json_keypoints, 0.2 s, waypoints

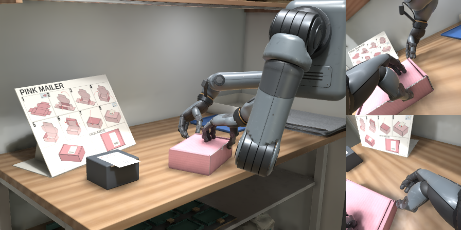R 523 -157 861, -37 56 -74, 92 15 -35, 31, tips 17 23 124, 26 71 125, 6 70 124, -15 71 121. L 378 -89 874, 29 -21 -93, -95 3 -31, 54, tips 17 -7 124, 26 -75 125, 6 -81 125, -16 -81 121. Base. Camera -160 1202 1292, 48 -85 -23, -87 -49 1
{"right": {"points": [567.8, -224.7, 949.7, 499.3, -161.4, 870.0, 546.7, -153.6, 851.9], "thumb": [17.1, 22.7, 123.9], "index": [25.7, 70.9, 124.8], "middle": [5.6, 70.2, 124.4], "ring": [-14.7, 70.7, 121.0]}, "left": {"points": [343.3, -64.1, 985.9, 343.0, -88.2, 862.6, 413.7, -90.8, 885.3], "thumb": [17.0, -7.1, 123.7], "index": [26.1, -75.3, 124.9], "middle": [5.6, -80.7, 124.7], "ring": [-15.7, -81.3, 121.0]}, "base": [0.0, 0.0, 0.000]}

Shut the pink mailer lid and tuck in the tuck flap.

{"right": {"points": [570.4, -227.4, 951.3, 501.2, -164.7, 871.7, 548.6, -156.4, 853.6], "thumb": [16.6, 23.3, 123.9], "index": [25.6, 70.7, 124.8], "middle": [5.6, 69.5, 124.3], "ring": [-14.4, 70.9, 121.1]}, "left": {"points": [342.7, -63.8, 981.4, 339.7, -87.7, 857.8, 412.7, -90.3, 880.1], "thumb": [16.5, -8.0, 123.8], "index": [27.1, -81.3, 124.9], "middle": [5.6, -81.9, 124.7], "ring": [-15.7, -80.8, 121.0]}, "base": [0.0, 0.0, 0.001]}
